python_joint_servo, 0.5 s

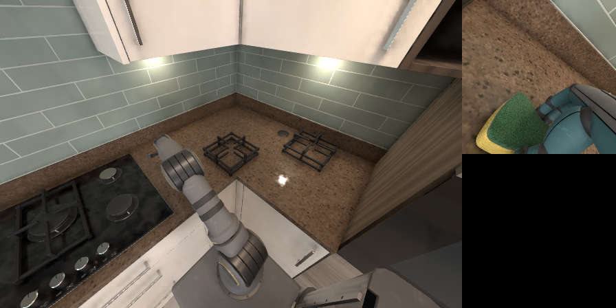R joints -4 45 -15 73 -8 28 30, 655 -89 25, 1 1 -100, 88 -47 0, 33, tips 13 11 105, 18 56 106, 3 57 106. Torso joints 551. Base. Head -45 43. Camera -1 101 619, 52 -51 -68, -70 -71 0
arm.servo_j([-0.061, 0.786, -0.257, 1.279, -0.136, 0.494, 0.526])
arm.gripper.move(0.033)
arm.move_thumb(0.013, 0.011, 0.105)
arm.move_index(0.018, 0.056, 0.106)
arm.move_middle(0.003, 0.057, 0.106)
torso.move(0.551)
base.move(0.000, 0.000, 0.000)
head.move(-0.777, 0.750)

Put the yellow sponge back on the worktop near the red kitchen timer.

arm.servo_j([-0.062, 0.786, -0.257, 1.280, -0.136, 0.493, 0.526])
arm.gripper.move(0.074)
arm.move_thumb(0.013, -0.005, 0.104)
arm.move_index(0.018, 0.084, 0.105)
arm.move_middle(0.003, 0.084, 0.105)
head.move(-0.775, 0.750)
